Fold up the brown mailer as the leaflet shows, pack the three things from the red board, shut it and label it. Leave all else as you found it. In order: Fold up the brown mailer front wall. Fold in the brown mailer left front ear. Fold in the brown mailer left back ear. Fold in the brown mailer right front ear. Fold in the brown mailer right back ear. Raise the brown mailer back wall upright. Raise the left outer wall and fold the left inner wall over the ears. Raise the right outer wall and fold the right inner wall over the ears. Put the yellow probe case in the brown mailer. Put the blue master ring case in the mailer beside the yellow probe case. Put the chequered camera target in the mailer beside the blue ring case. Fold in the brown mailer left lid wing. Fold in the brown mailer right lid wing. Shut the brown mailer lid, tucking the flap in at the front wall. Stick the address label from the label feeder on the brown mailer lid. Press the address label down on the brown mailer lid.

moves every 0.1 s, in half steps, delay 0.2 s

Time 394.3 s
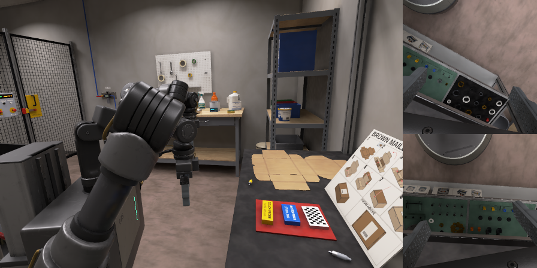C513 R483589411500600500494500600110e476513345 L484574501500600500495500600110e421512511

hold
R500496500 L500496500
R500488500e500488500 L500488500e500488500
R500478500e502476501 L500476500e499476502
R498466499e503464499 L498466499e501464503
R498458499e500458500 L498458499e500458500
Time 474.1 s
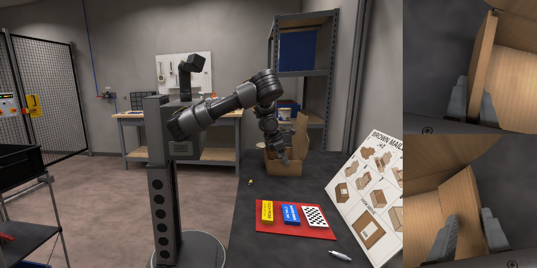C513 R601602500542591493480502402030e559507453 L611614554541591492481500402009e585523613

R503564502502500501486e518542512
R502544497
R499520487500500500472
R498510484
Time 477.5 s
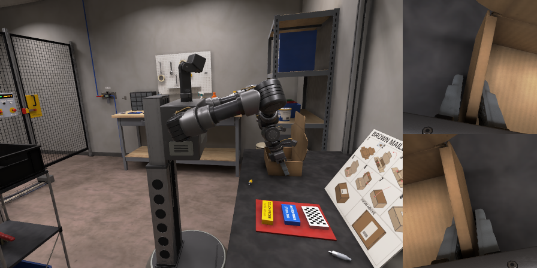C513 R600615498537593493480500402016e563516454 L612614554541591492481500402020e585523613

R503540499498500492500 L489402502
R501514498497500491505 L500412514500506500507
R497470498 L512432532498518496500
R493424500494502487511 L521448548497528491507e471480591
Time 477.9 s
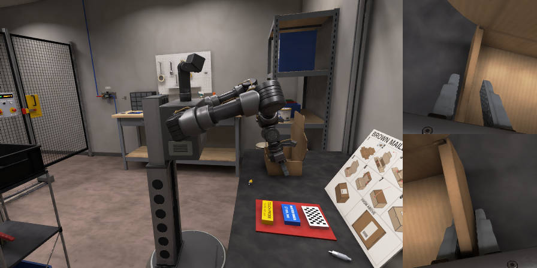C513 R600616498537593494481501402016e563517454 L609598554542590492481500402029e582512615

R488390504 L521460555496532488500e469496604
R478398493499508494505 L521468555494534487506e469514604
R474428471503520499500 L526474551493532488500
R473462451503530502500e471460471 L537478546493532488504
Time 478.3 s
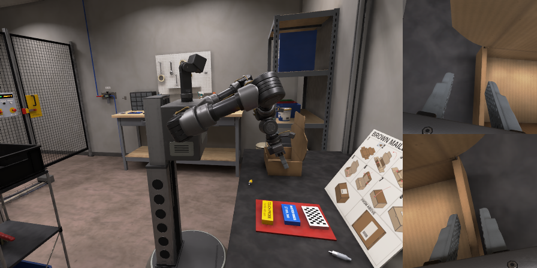C513 R598602498540591492480500402027e559507454 L613586563545588482464500407043e576507632

R472490441505534503500e479480470 L542484538492532487500
R469504439505536503505e484494466 L547486527490532486500
R466508439505538503500e485500461 L553488518488530485500
R465508436507538504500e483504460 L560490511487530484500
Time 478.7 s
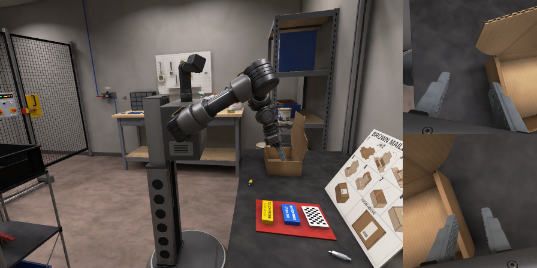C513 R592592490538592487462502407032e553498448 L620581572546582467443499418053e569514653

R467508437507538504500e482502459 L566494505486528486500
R467508437504538505505 L569496500484528485500
R468508440504538505500 L568496499484528485500
R468506440507538504500 L553496504487522487500
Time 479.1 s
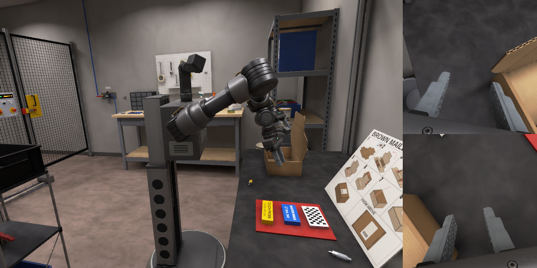C513 R585594477531593482438505422037e549498440 L632579575545573449426499433053e566522662

R468506440507538504500 L526496500
R464508438505538503505
R464508438505538503500
R465506441505536503500e468504457 L497500501500500500500
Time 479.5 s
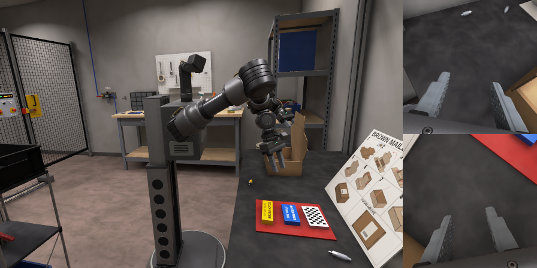C513 R578595464522595478418506442042e544500430 L643578576542565437417500445053e567528662

R467506442504536505500 L499502502
R467506442504538505505
R467506442507538504500
R467506442507538504500
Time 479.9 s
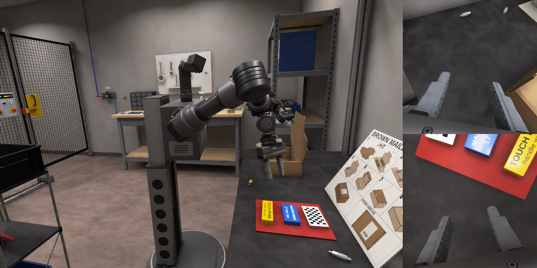C513 R570597451514596477406505467047e537501420 L643578575542565436417500445053e567528662

R465508441505538503500
R467506442505536503505
R467506442505538503500
R467506442505538503500e452516461
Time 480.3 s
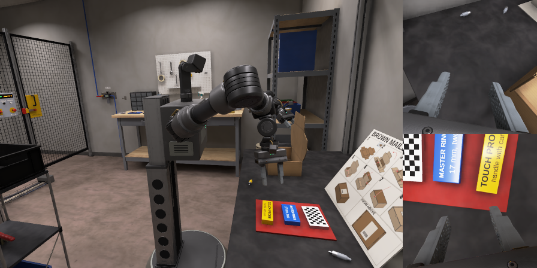C513 R563598439504598478400503495052e528505409 L643578575542565437417500445053e567528662

R467508442505536503500
R475504455503528502500
R487502480501514503500
R498500496499504502503
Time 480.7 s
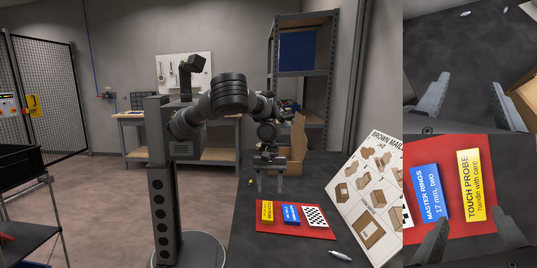C513 R555600426497598482403501523057e517509400 L643578575542565436417500445053e567528662

hold
hold
R498500499
hold
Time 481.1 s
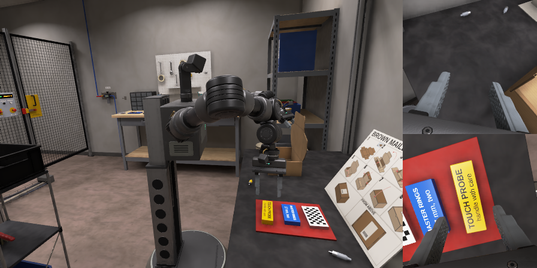C513 R554600424495598483404500529060e515511398 L643578575542565436417500445053e567528662

hold
hold
hold
hold
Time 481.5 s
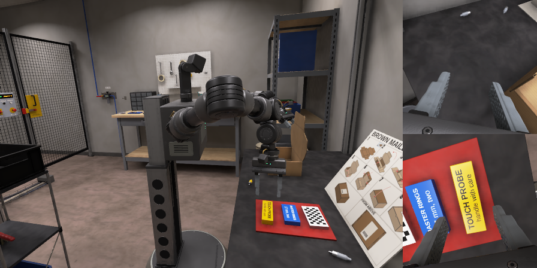C513 R554600423495598483404500529060e515511398 L643578575542565437417500445053e567528662

hold
L497500501
hold
hold
hold
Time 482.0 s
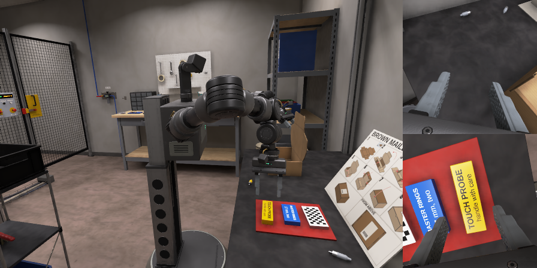C513 R554600423495598483404500529060e515511398 L642578575542565437417500445053e567528662

R499536497
R501572496
R498576496
R501554498
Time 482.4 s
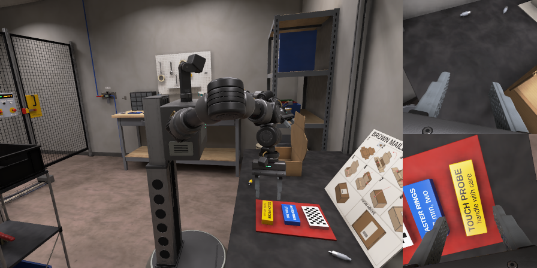C513 R554605423495598483404500529060e516512398 L642578576543564436417500445053e567528663

R499528502
R499510502501498498500
Re497494501
R498500499500500500461
